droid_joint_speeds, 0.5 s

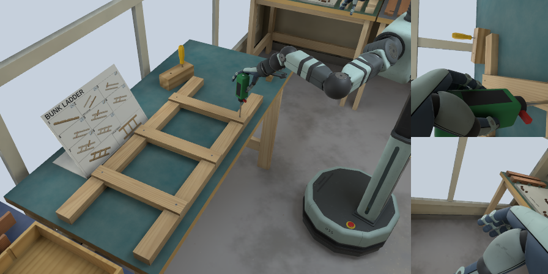R joints 137 89 50 92 52 -3 -51, 503 -482 236, 19 42 -89, 91 -42 0, 78, tips 12 -6 104, 18 84 105, 3 84 106, -10 85 103. L joints 143 91 42 108 51 23 -106, 483 496 210, 18 45 -88, -96 26 -6, 36, tips 12 -20 105, 21 -68 106, 3 -68 106, -12 -94 100. Torso joints 811. Base. Camera -271 1571 1102, 50 -55 -67, -74 -67 0

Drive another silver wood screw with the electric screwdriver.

[0.00, 0.00, 0.00, 0.00, 0.00, 0.00, 0.00, 0.03, 0.000, 0.000, 0.000, 0.000, 0.000, 0.000, 0.000, 0.000, 0.000, 0.000, 0.000, 0.000, 0.00, 0.00, 0.00, 0.00, 0.00, 0.00, 0.00, 0.74, 0.000, 0.000, 0.000, 0.000, 0.000, 0.000, 0.000, 0.000, 0.000, 0.000, 0.000, 0.000, 0.000, 0.000, 0.000, 0.000]
